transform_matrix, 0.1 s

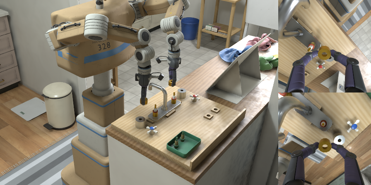R 406 -115 132, 0 0 -100, 57 -82 0, 28, tips 0 -22 146, 0 23 146. L 408 107 133, -1 0 -100, -73 69 0, 28, tips 0 22 145, 0 -23 146. Base. Camera 1218 -1111 960, -55 65 -52, 76 65 0
right matrix: 0.824 0.566 -0.005 0.406 0.566 -0.824 0.000 -0.115 -0.004 -0.002 -1.000 0.132; gripper: 0.028; thumb: 0.000 -0.022 0.146; index: 0.000 0.023 0.146
left matrix: -0.686 -0.728 -0.007 0.408 -0.728 0.686 -0.001 0.107 0.006 0.004 -1.000 0.133; gripper: 0.028; thumb: 0.000 0.022 0.145; index: 0.000 -0.023 0.146
base: 0.000 0.000 0.000

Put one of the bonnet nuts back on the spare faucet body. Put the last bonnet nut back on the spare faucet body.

right matrix: 0.697 0.717 0.003 0.433 0.717 -0.697 -0.003 -0.091 0.000 0.004 -1.000 0.135; gripper: 0.014; thumb: 0.000 -0.001 0.137; index: 0.000 -0.008 0.133
left matrix: -0.473 -0.881 0.000 0.432 -0.881 0.473 -0.004 0.087 0.004 -0.002 -1.000 0.135; gripper: 0.014; thumb: 0.000 0.002 0.137; index: 0.000 0.007 0.132
